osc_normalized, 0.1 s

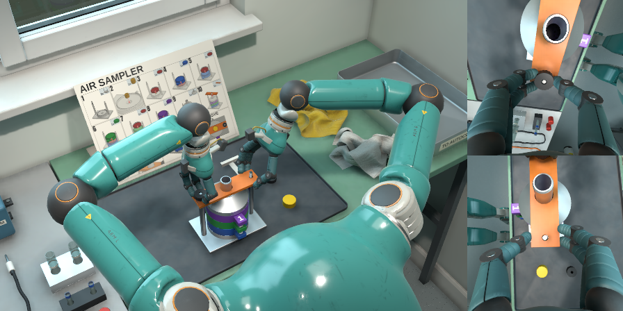R 426 -123 156, 0 51 -86, 100 -1 0, 40, tips 0 -30 145, 12 27 146, -12 29 146. L 427 18 170, 0 -1 -100, -99 -12 0, 21, tips 0 19 145, 12 -19 146, -12 -18 146. Base. Camera -433 431 1222, 62 -36 -70, -52 -85 -1

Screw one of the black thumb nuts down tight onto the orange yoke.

[0.000, 0.000, 0.000, 0.000, 0.000, 0.000, 0.60, 0.000, 0.000, 0.000, 0.000, 0.000, 0.000, 0.000, 0.000, 0.000, -0.001, 0.000, 0.003, 0.005, -0.007, -0.137, 0.91, 0.000, 0.000, 0.000, 0.000, 0.000, 0.000, 0.000, 0.000, 0.000, 0.000, 0.000, 0.000]
